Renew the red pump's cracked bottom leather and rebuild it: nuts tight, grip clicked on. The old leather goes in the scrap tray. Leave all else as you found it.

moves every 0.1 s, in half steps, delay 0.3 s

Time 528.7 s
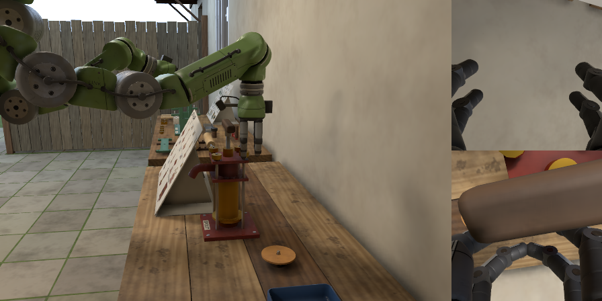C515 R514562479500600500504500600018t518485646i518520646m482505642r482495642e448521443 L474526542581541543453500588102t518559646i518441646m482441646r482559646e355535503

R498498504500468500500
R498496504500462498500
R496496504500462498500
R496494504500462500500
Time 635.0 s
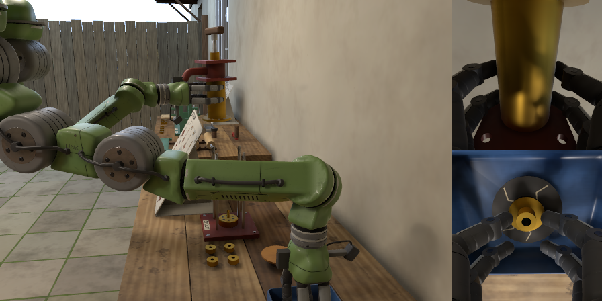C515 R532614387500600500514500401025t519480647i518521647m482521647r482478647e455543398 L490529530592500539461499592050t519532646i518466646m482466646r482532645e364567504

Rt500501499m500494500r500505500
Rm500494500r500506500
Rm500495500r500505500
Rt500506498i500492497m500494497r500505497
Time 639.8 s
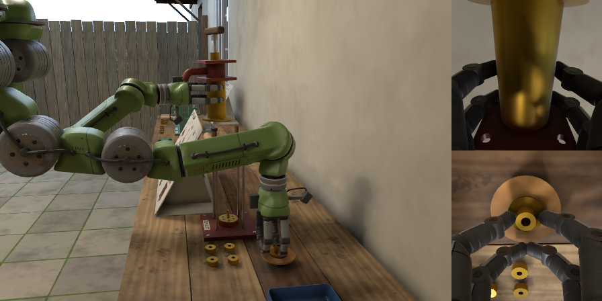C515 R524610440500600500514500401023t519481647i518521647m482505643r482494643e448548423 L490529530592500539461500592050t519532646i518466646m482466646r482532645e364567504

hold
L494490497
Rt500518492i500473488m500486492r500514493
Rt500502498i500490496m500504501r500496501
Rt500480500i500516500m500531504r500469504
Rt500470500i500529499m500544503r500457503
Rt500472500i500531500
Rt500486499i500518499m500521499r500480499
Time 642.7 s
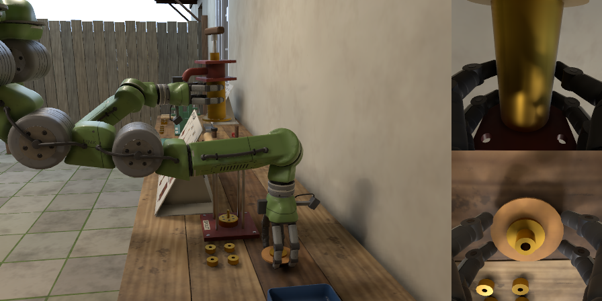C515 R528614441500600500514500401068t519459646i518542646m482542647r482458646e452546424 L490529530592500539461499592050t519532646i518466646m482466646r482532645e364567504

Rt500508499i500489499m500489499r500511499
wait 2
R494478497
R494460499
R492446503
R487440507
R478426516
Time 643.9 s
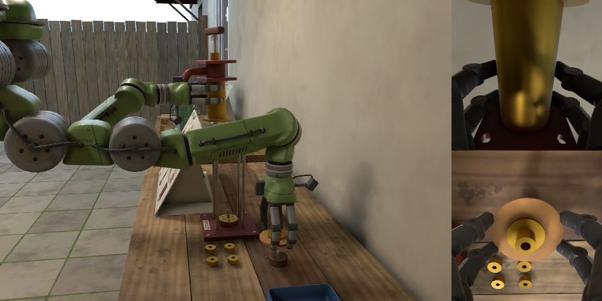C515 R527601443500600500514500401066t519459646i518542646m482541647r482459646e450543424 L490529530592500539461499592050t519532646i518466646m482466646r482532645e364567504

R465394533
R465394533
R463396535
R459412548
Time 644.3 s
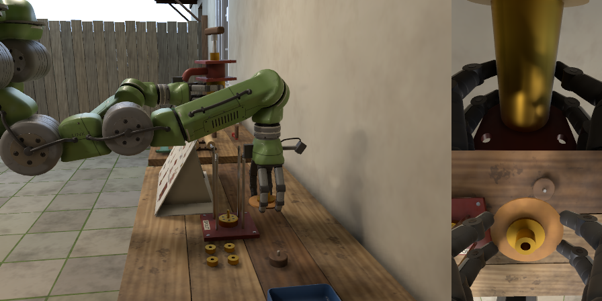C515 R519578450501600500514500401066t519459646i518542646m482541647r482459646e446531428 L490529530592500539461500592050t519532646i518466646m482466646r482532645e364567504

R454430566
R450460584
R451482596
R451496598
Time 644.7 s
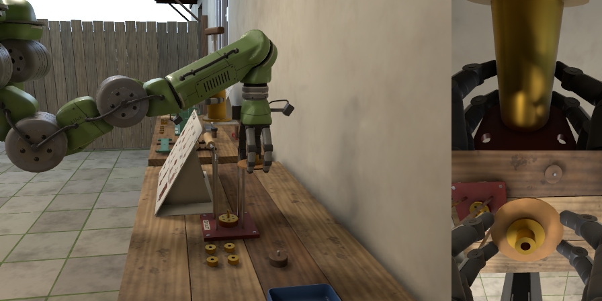C515 R513561458501600500514500401066t519459646i518542646m482541647r482459646e443522431 L490529530592500539461499592050t519532646i518466646m482466646r482532645e364567504

R454498588
R464510563
R476524538
R487540515
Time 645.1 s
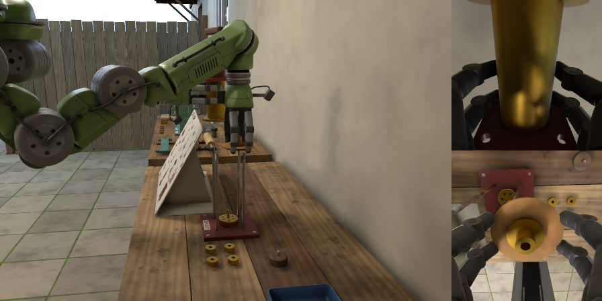C515 R503556480500600499514500401066t519459646i518542646m482541647r482459646e439518443 L490529530592500539461500592050t519532646i518466646m482466646r482532645e364567504

R494552501
R497572494
R497588494e492560495
R496602496
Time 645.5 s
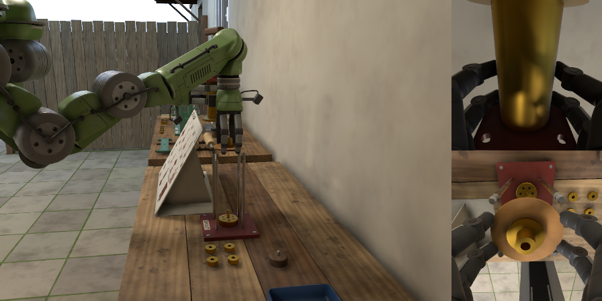C515 R499561488500600500513500401066t519459646i518542646m482541647r482459646e438522446 L490529530592500539461500592050t519532646i518466646m482466646r482532645e364567504

R494606497
R494602495
R496596496
R496576496
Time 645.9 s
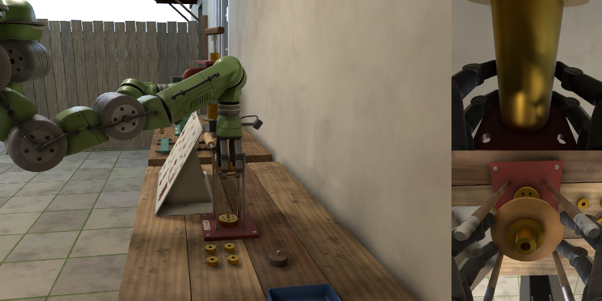C515 R499582488499600500514500401066t519459646i518542646m482541647r482459646e437538445 L490529530592500539461500592050t519532646i518466646m482466646r482532645e364567504

R496552496
R496524498
R496506496
R496496498
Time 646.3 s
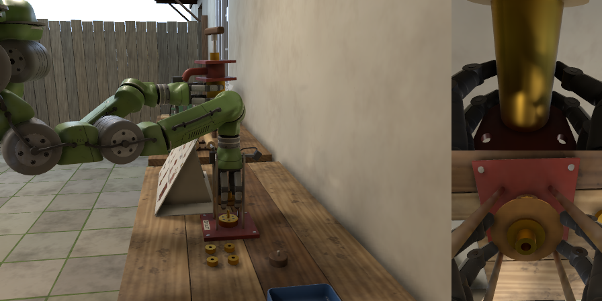C515 R499600488499600499514500401066t519459646i518542646m482541647r482459646e436547444 L490529530592500539461500592050t519532646i518466646m482466646r482532645e364567504

hold
hold
R496500496
R497504494500500498500
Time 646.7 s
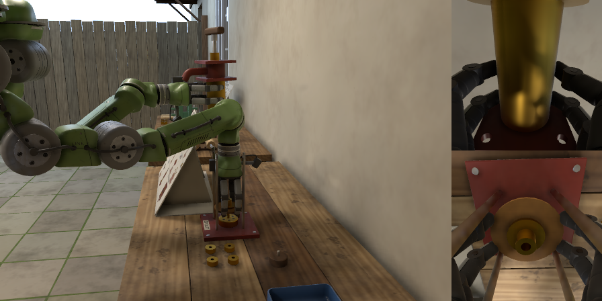C515 R499604488500600500514500401066t519459646i518542646m482541647r482459646e436549443 L490529530592500539461500592050t519532646i518466646m482466646r482532645e364567504

R497506494
R496506496
R496506496
R496506496
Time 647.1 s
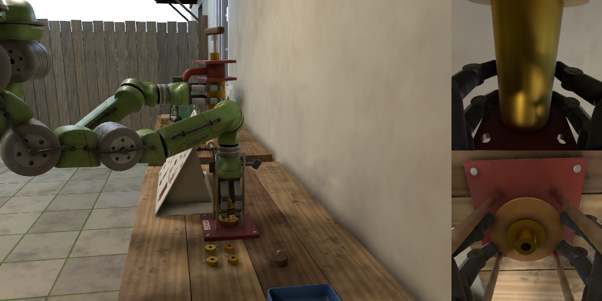C515 R499605487500600500514500401066t519459646i518542646m482541647r482459646e435549443 L490529530592500539461500592050t519532646i518466646m482466646r482532645e364567504

R496506498
R496506498
R496506498
R496508496
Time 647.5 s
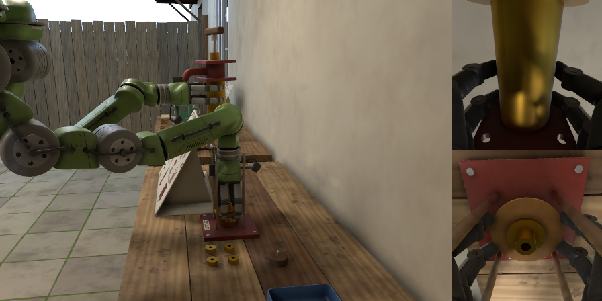C515 R499607487500600500514500401066t519459646i518542646m482541647r482459646e435550443 L490529530592500539461500592050t519532646i518466646m482466646r482532645e364567504

R496508496
R496506496
R496506498
R496504498
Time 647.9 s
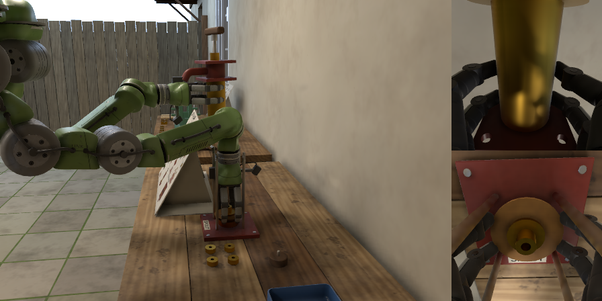C515 R499609487500600500514500401066t519459646i518542646m482541647r482459646e435552443 L490529530592500539461500592050t519532646i518466646m482466646r482532645e364567504

R496502498
hold
hold
Rt500505499i500492499m500492499r500508499
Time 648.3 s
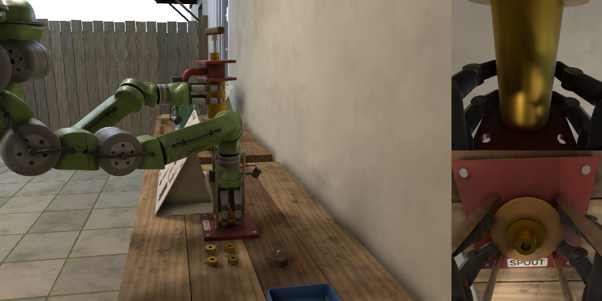C515 R500611487500600500514500401066t519459646i518542646m482541647r482459646e435552443 L490529530592500539461500592050t519532646i518466646m482466646r482532645e364567504

Rt500502500i500497500m500497500r500503500
Rt500499500i500501500m500501500r500499500
Rt500499500i500501500m500501500r500499500
Rt500498500i500502500m500502500r500498500
Rt500498500i500502500m500502500r500498500
Rt500497500i500503500m500503500r500497500
Rt500497500i500502500r500497500
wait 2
R496494496
R494482495
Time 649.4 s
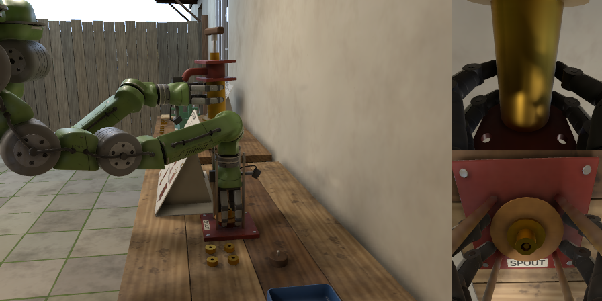C515 R499611487500600500514500401076t519454646i518546647m482546647r482454647e435552443 L490529530592500539461500592050t519532646i518466646m482466646r482532645e364567504

R494468497
R496458498t499500500
R496452498
R496434498
R496414498
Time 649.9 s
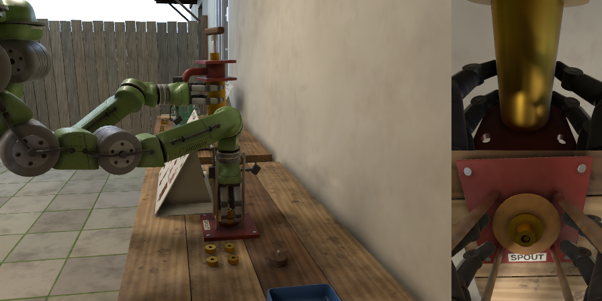C515 R499607487500600500514500401076t519454646i518546647m482546647r482454646e435551443 L490529530592500539461500592050t519532646i518466646m482466646r482532645e364567504

R496398498
R496390498
R496388498
R496386496
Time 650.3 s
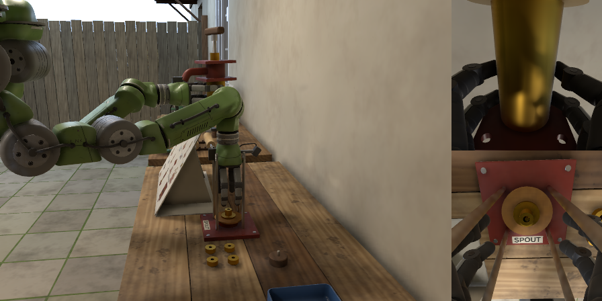C515 R499593487501600500514500401076t518454646i518546647m482546647r482454646e435546443 L490529530592500539461500592050t519532646i518466646m482466646r482532645e364567504

R494386495
R497392490 L497490494
R510424459 L497490484500502500500
R525458424 L501490472500504500500
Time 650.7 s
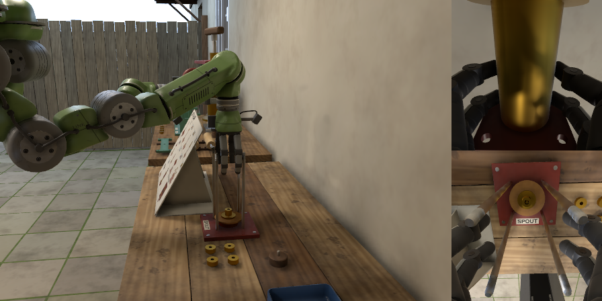C515 R499570487501600500514500401076t518454646i518546647m482546647r482454646e437532445 L490529530592500539461500592050t519532646i518466646m482466646r482532645e364567504

R533484401 L504490458500506502500
R536496395 L507488446500508502500
R532508394 L508490434500512502500
R525518400 L509490428500512500500
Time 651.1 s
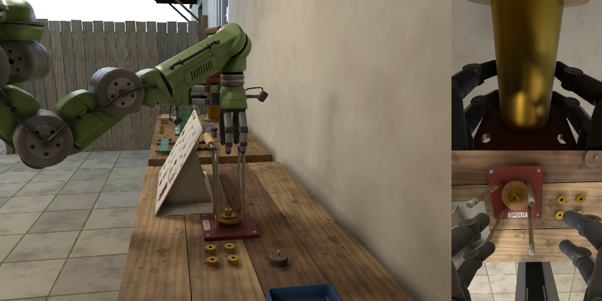C515 R504557475501600500514500401076t518454646i518546647m482546647r482454646e439519439 L491529526593501537463500593050t519532646i518466646m482466646r482532645e365567504

R510544413 L509490425500512500500
R493570427 L509488425500514500500
R479586440 L509490425500514502500
R471590447 L509490425500514502500
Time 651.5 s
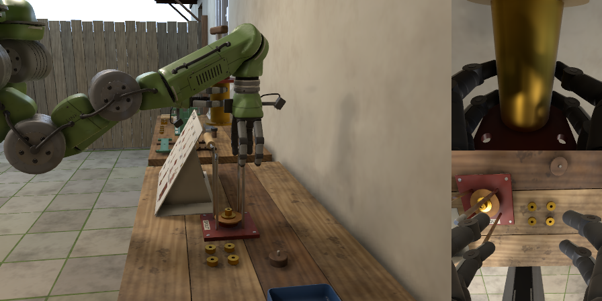C515 R510562455500600500514500401076t518454646i518546647m482546647r482454646e440522429 L494529511596501529471499596050t519532646i518466646m482466646r482532645e367567503

R460590456 L509490426498514502500
R449588467 L508496430498514502500
R438586476 L505508446500510500500
R431584482 L501520464500506500500
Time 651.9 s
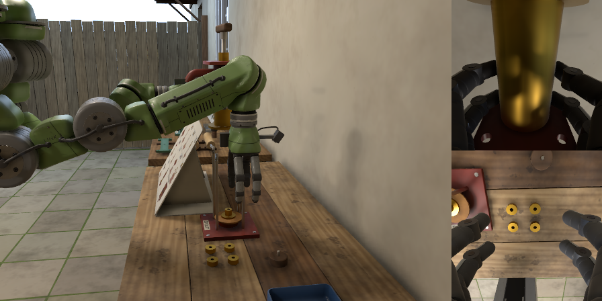C515 R506578445500600500514500401076t518454646i518546647m482546647r482454646e435533424 L496529498598502521479499598050t519532646i518466646m482466646r482532645e369567501

R431580486 L497530484500504500500
R437572488 L496532496
R449558491 L496528502
R463542493e473536491 L494516501e500500500
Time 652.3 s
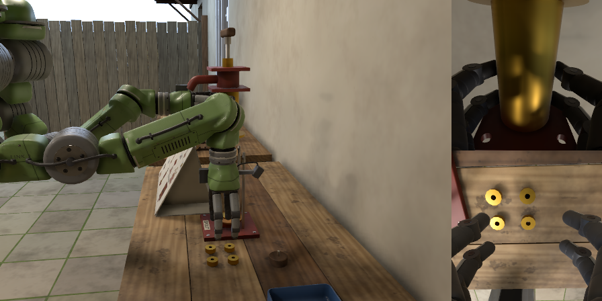C515 R494597440501600500514500401076t518454646i518546647m482546647r482454646e422548419 L499534487599503515485499599050t519532646i518466646m482466646r482532645e371567500

R478520496 L494502499
hold
R498496500
hold
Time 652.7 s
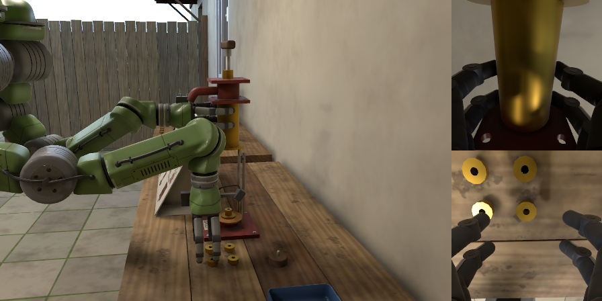C515 R485608438501600500514500401076t518454646i518546647m482546647r482454646e412557417 L499540487599502514486499599050t519532646i518466646m482466646r482532645e369569500

hold
hold
L494490501
R496496502 L494490503
hold
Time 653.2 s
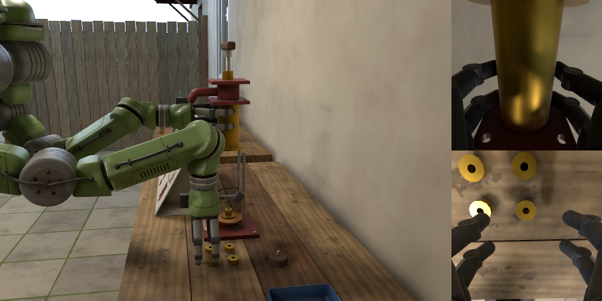C515 R485609438500600500514500401076t518454646i518546647m482546647r482454646e411558416 L499540487599502514486499599050t519532646i518466646m482466646r482532645e369569500

hold
hold
hold
L496494500
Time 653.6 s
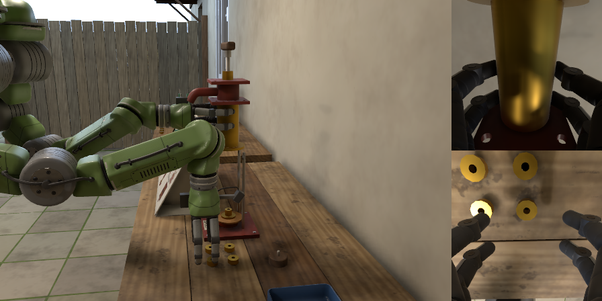C515 R485608438500600500514500401076t518454646i518546647m482546647r482454646e411558417 L499541488599502514486499599050t519532646i518466646m482466646r482532645e368569501

L496500500
L496502500
R496498500 L494502499
L494500499
L494502497
L496502498
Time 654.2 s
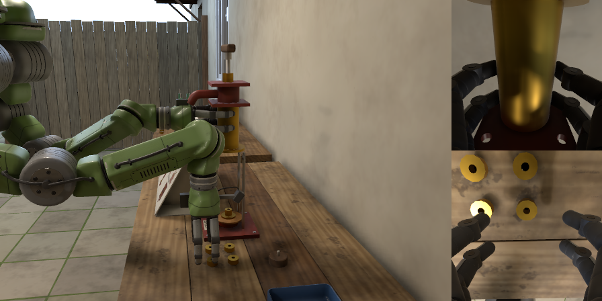C515 R485609438500600500514500401076t518454646i518546647m482546647r482454646e411558417 L499542488599502514486499599050t519532646i518466646m482466646r482532645e368570501

L496502500
L494502499
L494500499
L494498499
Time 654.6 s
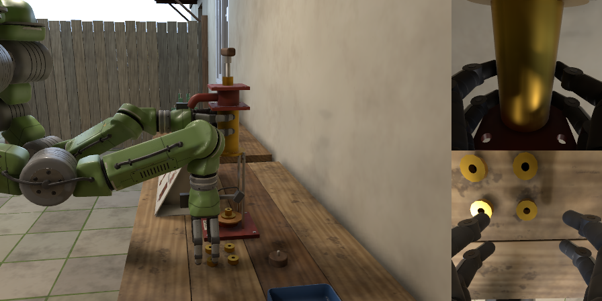C515 R485609438500600500514500401076t518454646i518546647m482546647r482454646e411558417 L499545487599502514486499599050t519532646i518466646m482466646r482532645e368571501

hold
hold
hold
Rt500506500i500494500m500494500r500506500 L494502499
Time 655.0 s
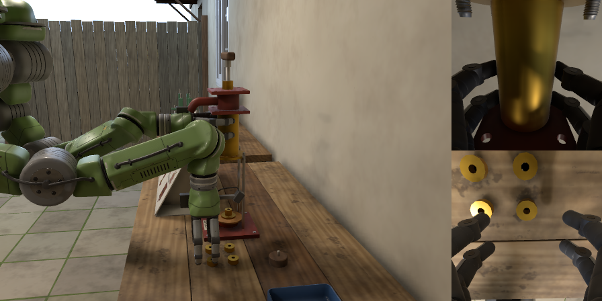C515 R485609438500600500514500401076t518454646i518546647m482546647r482454646e411558417 L499547487599502514486499599050t519532646i518466646m482466646r482532645e367571501

Rt500511500i500489500m500489500r500511500 L494516499
Rt500512500i500488500m500488500r500512500 L496532500
Rt500512500i500488500m500488500r500512500 L496540498498500500500
Rt500501500i500498500m500498500r500502500 L496552500
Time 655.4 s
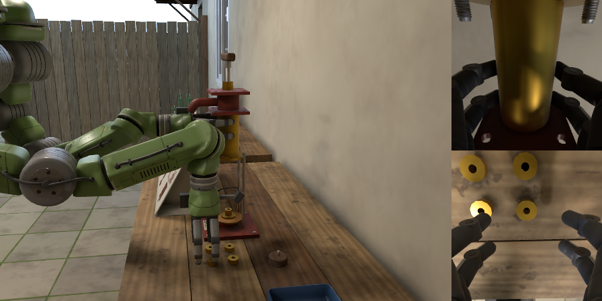C515 R485609438500600500514500401069t518457646i518543647m482543647r482457647e411558417 L499548488599502514486499599050t519532646i518466646m482466646r482532645e367571501

Rt500504499i500493499m500493499r500507499 L494556499
Rt500502500i500498500m500497500r500502500 L494550499
Rt500504500i500495500m500495500r500505500 L494542497
Rt500504500m500497500r500503500 L494528497
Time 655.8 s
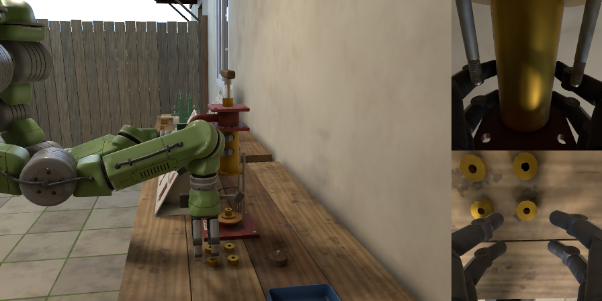C515 R485609438500600500514500401049t518468646i518532647m482532647r482468647e411558417 L499559488599503514486500599050t519532646i518466646m482466646r482532645e365575502

Rt500502500i500495499m500495499r500505499 L494518499
Ri500499500m500499500r500501500 L494506499
Rt500501500i500497500m500497500r500503500
Rt500505499i500493499m500493499r500507499
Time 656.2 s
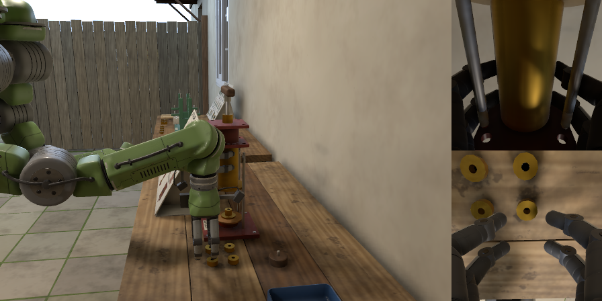C515 R485609438500600500514500401039t518473646i518527646m482527646r482472646e411558417 L499569488599502514486500599050t519532646i518466646m482466646r482532645e363578502

Rt500501500i500498500m500498500r500501500
Rt500499501i500503501m500503501r500498501
Rm500505501r500496501 L496494500
L498498500
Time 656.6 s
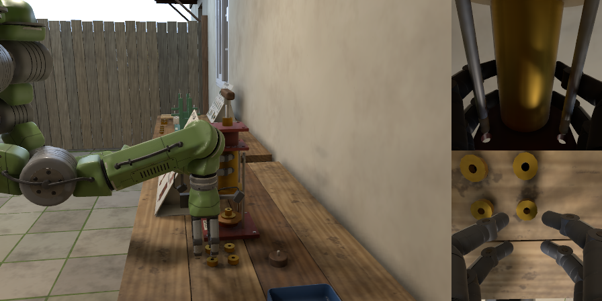C515 R485609438500600500514500401031t518476646i518522646m482522646r482478646e411558417 L498570488599503514486500599050t519532646i518466646m482466646r482532645e363578502

Ri500501500 L498502500
L496502498
L494502497
L494500497
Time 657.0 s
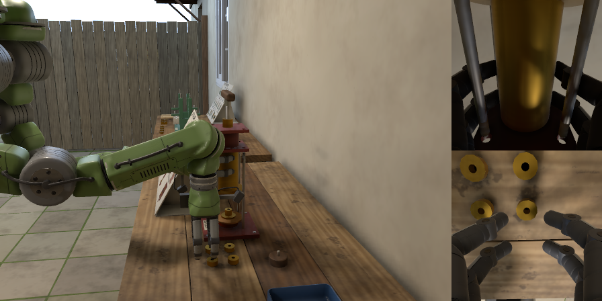C515 R485609438500600500514500401037t518473647i518526647m482526647r482474647e411558417 L499572488599503514486500599050t519532646i518466646m482466646r482532645e363579502

L496500500
L496502500
L496502500
L496502500
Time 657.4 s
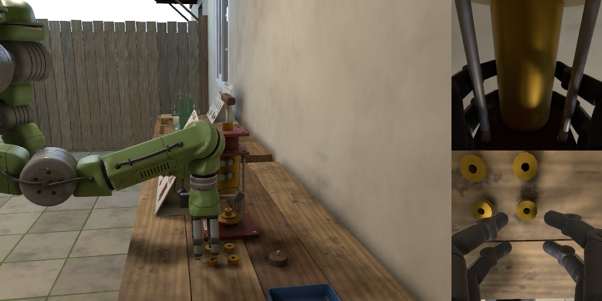C515 R485609438500600500514500401037t518473647i518526647m482526647r482474647e411558417 L499574488599503514486500599050t519532646i518466646m482466646r482532645e363580502

L496502500
L494502499500500502500
L494500499
L496500500
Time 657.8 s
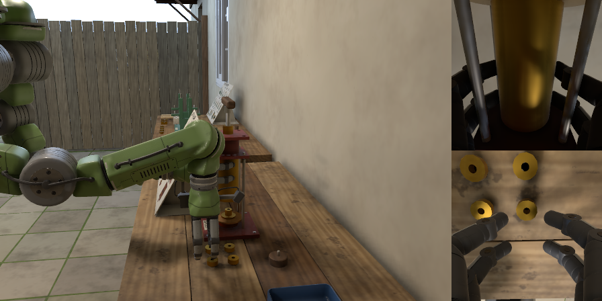C515 R485609438500600500514500401037t518473647i518526647m482526647r482474647e411558417 L499576488599503514486500599050t519532646i518466646m482466646r482532645e363580503

L496502500
L496502498
L496504498
L496502500
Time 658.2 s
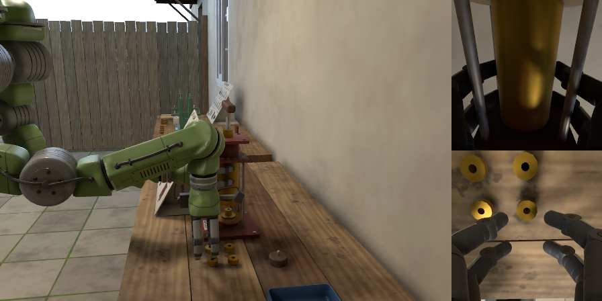C515 R485609438500600500514500401037t518473647i518526647m482526647r482474647e411558417 L499579488599503514486500599050t519532646i518466646m482466646r482532645e363580503

L496502500
L494502499
L496502498
L496500500
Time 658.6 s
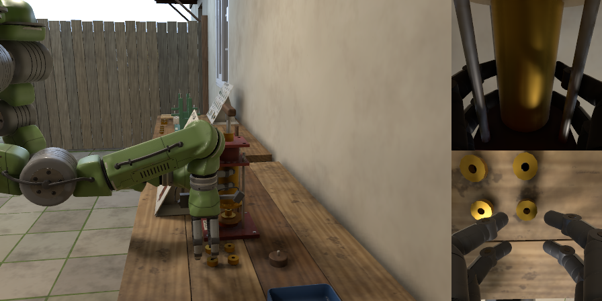C515 R485609438500600500514500401037t518473647i518526647m482526647r482474647e411558417 L499581488599503514486500599050t519532646i518466646m482466646r482532645e363581503

L496502500
L496502500
L496502500
L494502499
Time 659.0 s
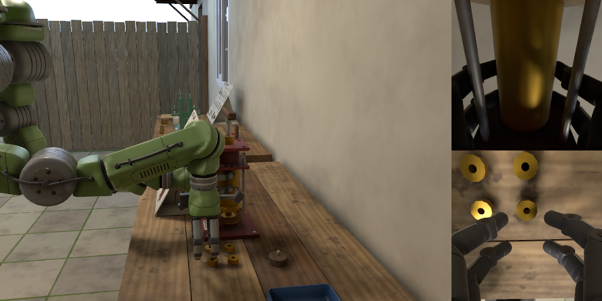C515 R485609438500600500514500401037t518473647i518526647m482526647r482474647e411558417 L499584488599503514486500599050t519532646i518466646m482466646r482532645e363582503

L496504500
L496500500
L496502500
L496502500
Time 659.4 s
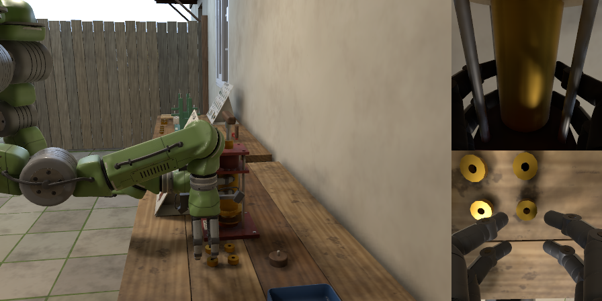C515 R485609438500600500514500401037t518473647i518526647m482526647r482474647e411558417 L499586488599503514486500599050t519532646i518466646m482466646r482532645e363583503

L496502500
L496500500
L496502500
L496502498
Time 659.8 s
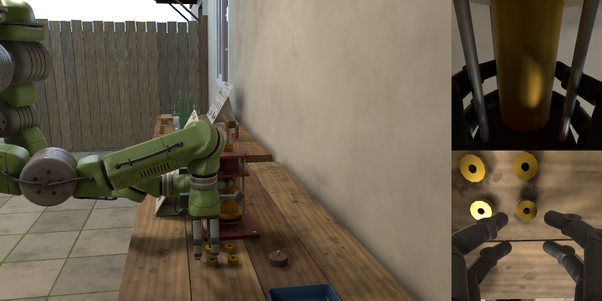C515 R485609438500600500514500401037t518473647i518526647m482526647r482474647e411558417 L499589488599503514486500599050t519532646i518466646m482466646r482532645e363583503

L496502498
L496500500
L496498500
hold
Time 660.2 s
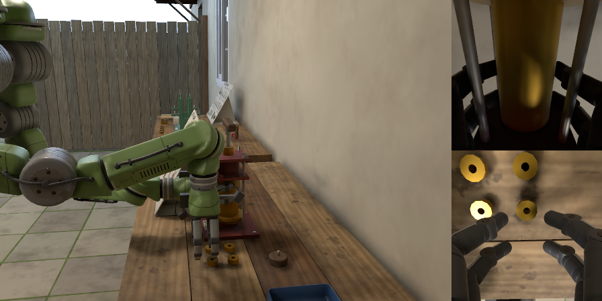C515 R485609438500600500514500401037t518473647i518526647m482526647r482474647e411558417 L499591488599503514486500599050t519532646i518466646m482466646r482532645e363584503

hold
R496510500 L496500500500500500500t500470489i500544482m500543482r500458482
R496524500 Lt500489498i500516497m500516497r500484497
R496528500 L496500500500500500500t500501500i500500501m500500501r500500501
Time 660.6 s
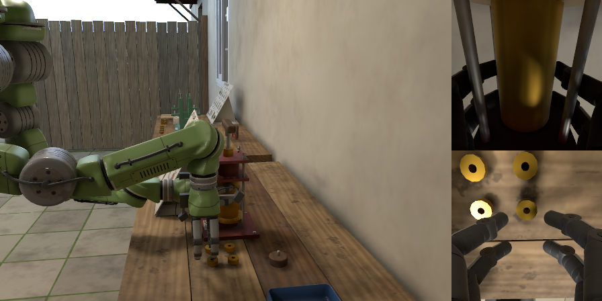C515 R485609438500600500514500401037t518473647i518526647m482526647r482474647e411558417 L499591488599503514486500599050t519532646i518466646m482466646r482532645e363584502

R496524500 Lt500501500i500499500m500499500r500501500
R496522500 Lt500501500i500499500m500499500r500501500
R498518500500498500500 Lt500501500i500499500m500499500r500501500
R498512500 Lt500505500i500495500m500495500r500505500
